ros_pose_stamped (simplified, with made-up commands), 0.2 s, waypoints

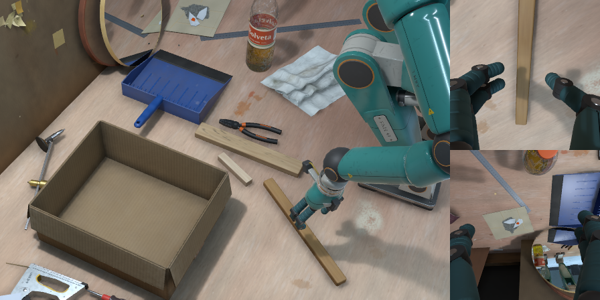R 609 -182 366, 0 0 -100, 0 100 0, 126, tips 0 -75 146, 12 74 147, -12 74 147. L 161 352 97, 15 -10 -98, -57 -82 -1, 52, tips 0 35 145, 12 -34 146, -12 -34 146. Camera -2 1287 1407, 25 -59 -77, -90 -44 4
right_pose: {position: {x: 0.6085, y: -0.1822, z: 0.3660}, orientation: {x: 0.000, y: 1.000, z: 0.000, w: 0.000}}
right_gripper: {position: 0.1261}
right_thumb: {thumb_x: 0.0000, thumb_y: -0.0749, thumb_z: 0.1456}
right_index: {index_x: 0.0115, index_y: 0.0736, index_z: 0.1467}
right_middle: {middle_x: -0.0115, middle_y: 0.0736, middle_z: 0.1467}
left_pose: {position: {x: 0.1615, y: 0.3519, z: 0.0974}, orientation: {x: 0.950, y: -0.300, z: 0.085, w: 0.024}}
left_gripper: {position: 0.0516}
left_thumb: {thumb_x: 0.0000, thumb_y: 0.0349, thumb_z: 0.1453}
left_index: {index_x: 0.0115, index_y: -0.0338, index_z: 0.1464}
left_middle: {middle_x: -0.0115, middle_y: -0.0338, middle_z: 0.1464}

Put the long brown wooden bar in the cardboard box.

right_pose: {position: {x: 0.6085, y: -0.1822, z: 0.3570}, orientation: {x: 0.000, y: 1.000, z: 0.000, w: 0.000}}
left_pose: {position: {x: 0.1624, y: 0.3514, z: 0.0874}, orientation: {x: 0.950, y: -0.300, z: 0.085, w: 0.024}}
left_gripper: {position: 0.0514}
left_thumb: {thumb_x: 0.0000, thumb_y: 0.0346, thumb_z: 0.1460}
left_index: {index_x: 0.0115, index_y: -0.0337, index_z: 0.1471}
left_middle: {middle_x: -0.0115, middle_y: -0.0337, middle_z: 0.1471}
